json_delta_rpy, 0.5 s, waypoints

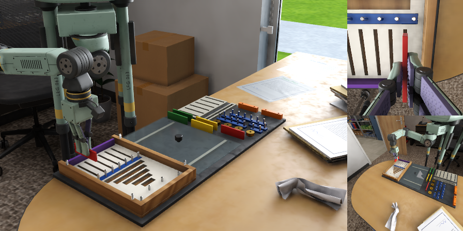R 675 -40 104, 0 0 -100, 62 -79 0, 5. Base. Camera 1732 -3 668, -89 18 -42, 21 98 -1

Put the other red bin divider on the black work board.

{"arm": {"position": {"x": -48.1, "y": 186.5, "z": 7.8}, "rotation": {"roll": -0.1, "pitch": 0.0, "yaw": 0.0}, "grip": 0.00}, "base": {"forward": 0.1, "left": 0.0, "turn_left": 0.0}}
